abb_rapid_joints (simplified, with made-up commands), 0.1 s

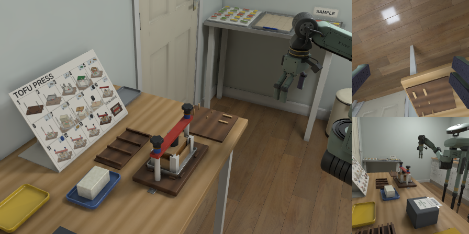R joints 92 111 -51 118 -51 110 -140, 510 -138 210, 0 0 -100, 0 100 0, 120. Torso joints 561. Base. Camera -5 894 802, 61 -58 -54, -68 -73 1
MoveAbsJ [92.3,111.1,-51.3,117.6,-51.0,110.5,-140.0], v10, fine, tool0;
g_MoveTo 120.0;
Set_torso [560.6];
Set_base [0.0,0.0,0.0];

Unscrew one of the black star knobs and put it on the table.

MoveAbsJ [92.4,110.9,-51.6,118.0,-51.3,110.2,-139.9], v200, fine, tool0;
Set_torso [584.9];
